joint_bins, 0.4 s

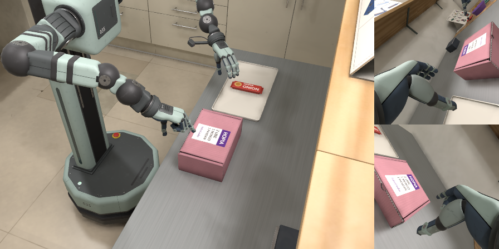R joints 137 65 35 99 29 -5 -73, 567 -347 1006, 18 7 -98, 93 32 19, 51, tips 12 -4 105, 13 83 106, 5 36 62, -9 34 55. L joints 111 29 53 99 5 14 -65, 599 4 987, 31 -29 -90, -67 61 -43, 75, tips 13 4 105, 18 -83 105, 4 -83 105, -11 -84 102. Torso joints 730. Base. Camera 893 -1061 1779, -28 67 -69, 93 38 -1

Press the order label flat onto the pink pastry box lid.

132 133 127 129 129 128 124 161 128 128 128 128 128 128 128 128 128 128 128 128 128 133 132 133 133 134 127 237 128 128 128 128 128 128 128 128 128 128 128 128 128 128 128 128
